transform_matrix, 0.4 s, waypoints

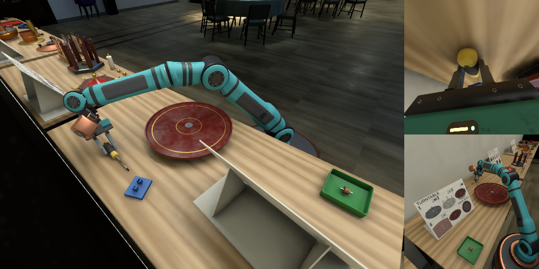R 920 -315 19, -6 53 -85, -99 -11 0, 33. Base. Camera 969 384 603, -47 -58 -67, -77 64 -2
matrix: 0.092 -0.994 -0.059 0.920 -0.843 -0.109 0.527 -0.315 -0.531 0.002 -0.848 0.019; gripper: 0.033
base: 0.000 0.000 0.000

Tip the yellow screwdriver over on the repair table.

matrix: 0.022 -0.998 -0.063 0.913 -0.839 -0.052 0.542 -0.313 -0.544 0.041 -0.838 0.087; gripper: 0.025
